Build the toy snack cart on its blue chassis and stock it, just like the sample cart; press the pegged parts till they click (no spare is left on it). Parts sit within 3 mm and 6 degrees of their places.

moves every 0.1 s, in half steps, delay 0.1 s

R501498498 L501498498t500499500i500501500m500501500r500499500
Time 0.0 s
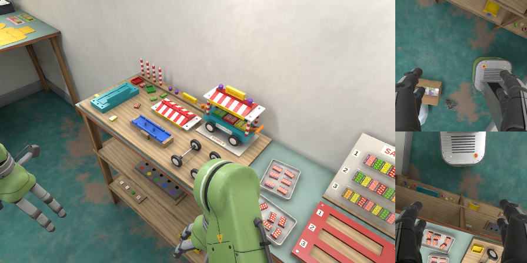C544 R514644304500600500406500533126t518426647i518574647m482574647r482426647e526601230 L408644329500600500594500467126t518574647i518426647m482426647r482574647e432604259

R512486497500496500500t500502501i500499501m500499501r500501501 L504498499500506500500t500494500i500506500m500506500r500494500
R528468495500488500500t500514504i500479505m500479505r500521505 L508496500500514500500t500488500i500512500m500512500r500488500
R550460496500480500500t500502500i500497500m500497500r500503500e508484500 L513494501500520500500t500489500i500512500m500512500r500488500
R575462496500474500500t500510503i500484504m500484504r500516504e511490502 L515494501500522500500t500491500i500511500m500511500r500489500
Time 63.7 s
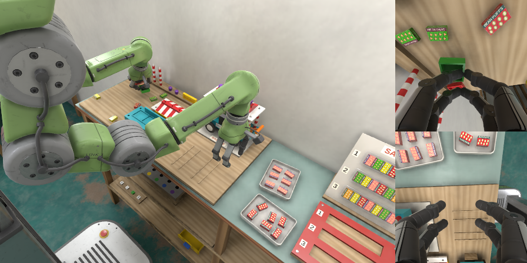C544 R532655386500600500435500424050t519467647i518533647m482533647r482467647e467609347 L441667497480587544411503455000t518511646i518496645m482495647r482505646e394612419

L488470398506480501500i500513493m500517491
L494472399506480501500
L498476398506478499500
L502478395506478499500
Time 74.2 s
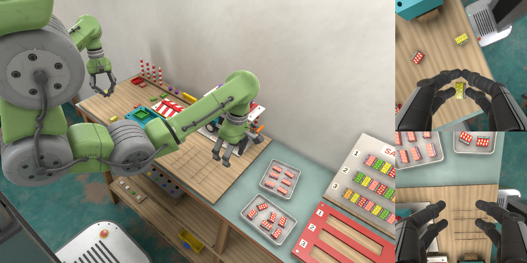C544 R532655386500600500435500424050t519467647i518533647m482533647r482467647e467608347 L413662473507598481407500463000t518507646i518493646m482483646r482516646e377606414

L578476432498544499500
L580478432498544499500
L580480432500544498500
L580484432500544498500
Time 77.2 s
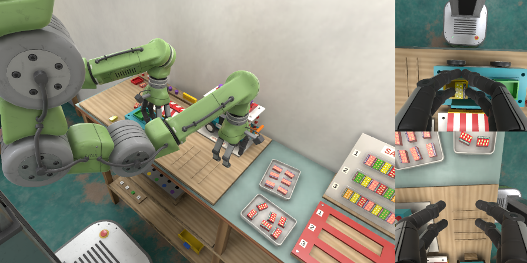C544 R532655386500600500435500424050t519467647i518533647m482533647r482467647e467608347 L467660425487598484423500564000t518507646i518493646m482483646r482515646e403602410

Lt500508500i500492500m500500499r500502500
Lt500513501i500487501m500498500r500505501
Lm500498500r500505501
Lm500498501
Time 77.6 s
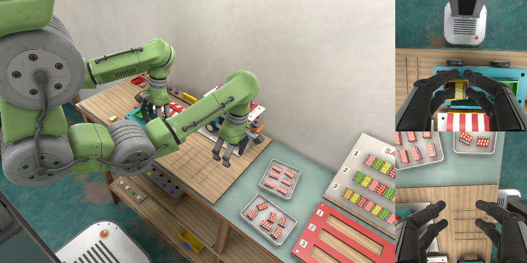C544 R532655386500600500435500424050t519467647i518533647m482533647r482467647e467608347 L467660425487598484423500564010t518513646i518488646m482482646r482517646e403602410

Lt500502500
hold
hold
hold
L489478505t500502500i500498500m500498500r500502500
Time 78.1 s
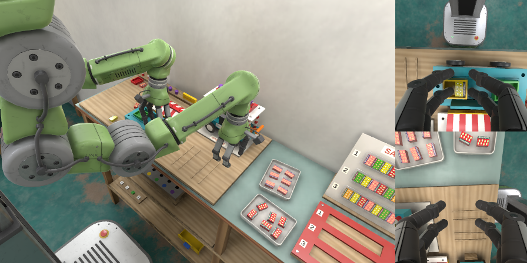C544 R532655386500600500435500424050t519467647i518533647m482533647r482467647e467608347 L467660425487598484423500564023t518520647i518480647m482480647r482520647e403602410

L476458512498500500500e488486503
Re502502501 L448462525497498503500r500501500e472480503
L422478537495496503500
L409492542495496503500
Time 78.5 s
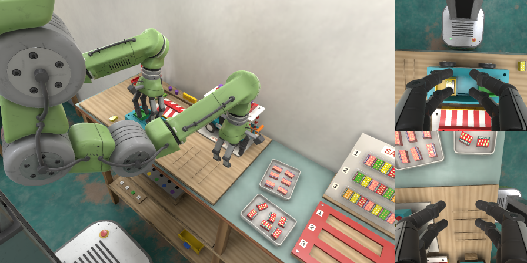C544 R532655386500600500435500424050t519467647i518533647m482533647r482467647e467608347 L462654428486598483423500564027t518521647i518479647m482478647r482522647e399599410

L406502545495496505500
L406510545495496505500
L410518544495496505500
L412528544495496505500
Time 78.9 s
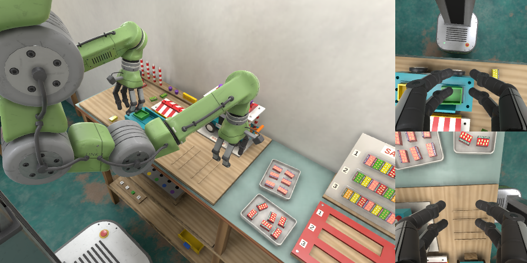C544 R532655386500600500435500424050t519467647i518533647m482533647r482467647e467609347 L440654439484596478420501561027t518522647i518478647m482478647r482522647e387598410

L414534543495496505500
L421544537495496505500
L433552530497496505500
L456552521499498504500e495526503
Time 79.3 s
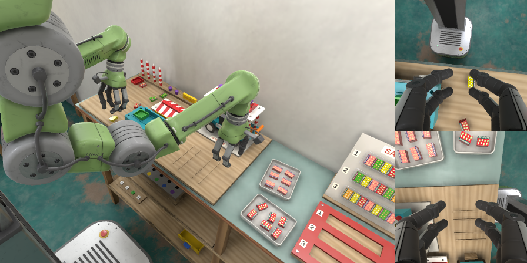C544 R532655386500600500435500424050t519467647i518533647m482533647r482467647e467609347 L423662449482595473418501558027t518522647i518478647m482478647r482522647e381602410

L476546510499498504500e499516506
L491528504e501508504
L498508500e500504502
Le500502500
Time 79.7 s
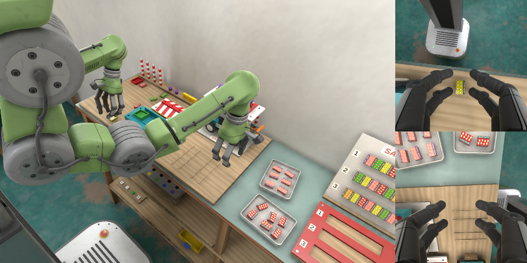C544 R532655386500600500435500424050t519467647i518533647m482533647r482467647e467609347 L418670451481594471418500557027t518522647i518478647m482478647r482522647e380606410

hold
L498500499
L498512499
L500524498
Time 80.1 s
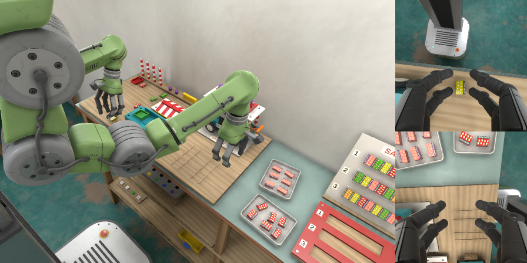C544 R532655386500600500435500424050t519467647i518533647m482533647r482467647e467609347 L418671451480594472418500557027t518522647i518478647m482478647r482522647e380606410

L499528496
L497524497
L497514497
hold
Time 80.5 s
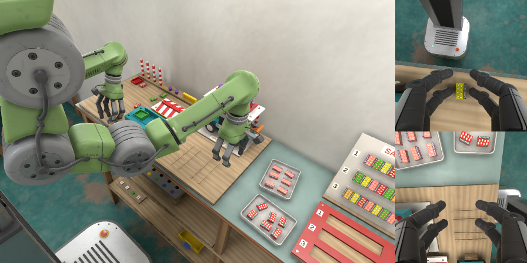C544 R532655386500600500435500424050t519467647i518533647m482533647r482467647e467609347 L418676451480594472418500557027t518522647i518478647m482478647r482522647e380609410

hold
Lt500497500i500504500m500504500r500497500
Lt500495500i500506500m500506500r500495500
Lt500495500r500495500
Lt500495500i500506500m500506500r500495500
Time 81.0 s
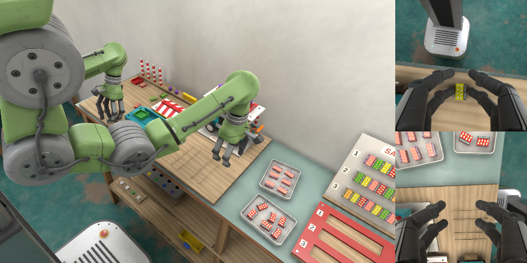C544 R532655386500600500435500424050t519467647i518533647m482533647r482467647e467609347 L418677450480594472418500557020t518518647i518482647m482482647r482519647e380609410

Lt500495500i500506500m500506500r500495500
Lt500495500i500506500m500501500r500499500
Lt500495500i500506500
Lt500495500i500506500
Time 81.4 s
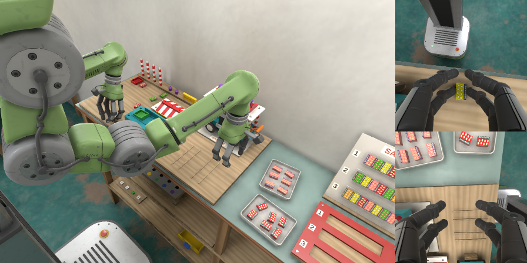C544 R532655386500600500435500424050t519467647i518533647m482533647r482467647e467609347 L418677450481594472418500557009t518513647i518488647m482484648r482517647e380609410

Lt500495500i500506500m500501499
Lt500495500
Lt500498499i500504498m500505498r500496499
Lt500496497i500508495m500511496r500490496
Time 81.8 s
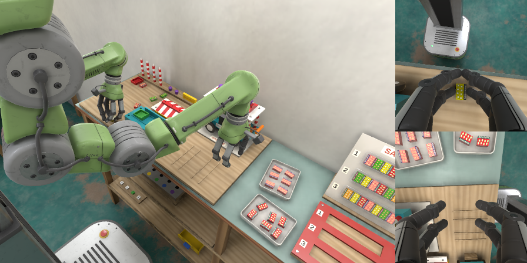C544 R532655386500600500435500424050t519467647i518533647m482533647r482467647e467609347 L418677450480594472418500557000t518507647i518493648m482483647r482517647e380609410

Lt500498498i500506497m500508498r500493498
Li500504498r500494498
Lm500506498
hold
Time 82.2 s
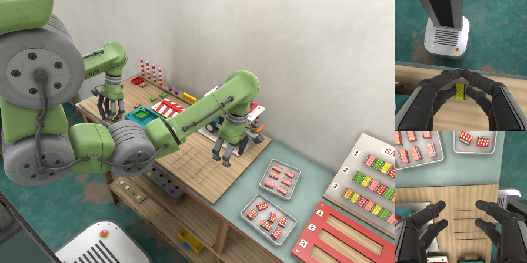C544 R532655386500600500435500424050t519467647i518533647m482533647r482467647e467609347 L418677450480594472418500557000t518507646i518495646m482485647r482517647e380609410

hold
L501472498500500498500
L505444497
L520426489497502497500
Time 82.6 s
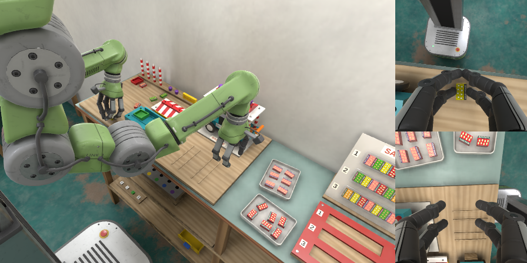C544 R532655386500600500435500424050t519467647i518533647m482533647r482467647e467609347 L419673450481594472418501557000t518507646i518495646m482485647r482517647e380608410

L538424479495504495500
L555430471497504495500e518462508
L567444463497504497500e525474509
L577460459495504497500t500498499
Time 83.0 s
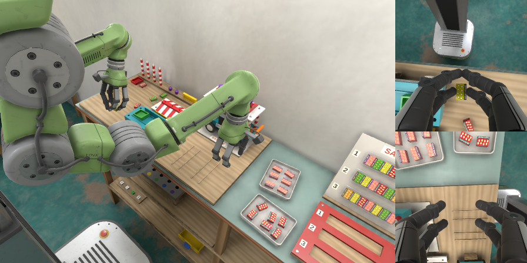C544 R532655386500600500435500424050t519467647i518533647m482533647r482467647e467609347 L426659446483594471419504558000t518507646i518495646m482485647r482517647e382599410

L582472458495504495500i500503498
L584480455497504495500
L584486455497504495500t500498499
L585494453496504493500
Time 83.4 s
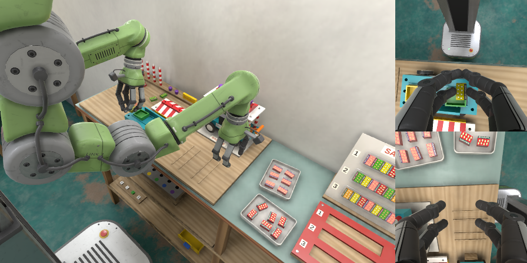C544 R532655386500600500435500424050t519467647i518533647m482533647r482467647e467609347 L444652437484594469421507561000t518507646i518494646m482485647r482517647e390594412

L586502455496504493500
L582508458497504495500
L575512462497502495500
L555520471497502495500t500498499i500504499
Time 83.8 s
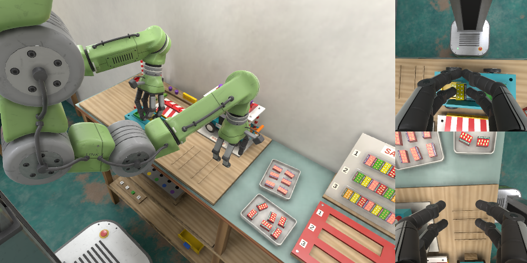C544 R532655386500600500435500424050t519467647i518533647m482533647r482467647e467609347 L462652426486593467424511564000t518507646i518494646m482485647r482517647e401594414

L535524481
L515516492499500496500
hold
hold
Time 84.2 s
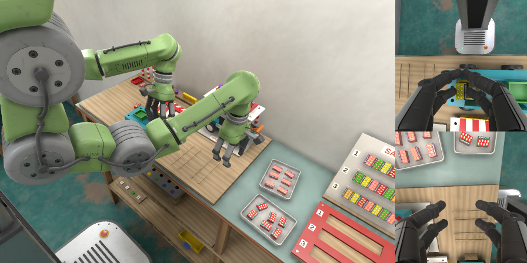C544 R532655386500600500435500424050t519467647i518533647m482533647r482467647e467609347 L472656422487593466425514564000t518508646i518495646m482485647r482517647e408596414

hold
hold
hold
L498504500
L496510501
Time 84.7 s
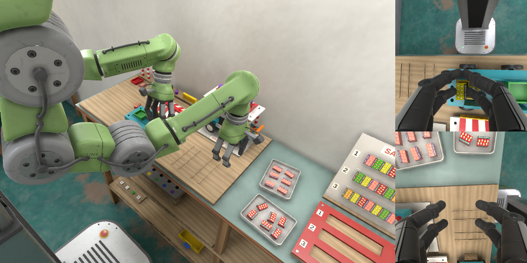C544 R532655386500600500435500424050t519467647i518533647m482533647r482467647e467609347 L471656422488593466425514564000t518508646i518495646m482485647r482517647e407596414

L496510501
L496508499
L496504501
L494502501
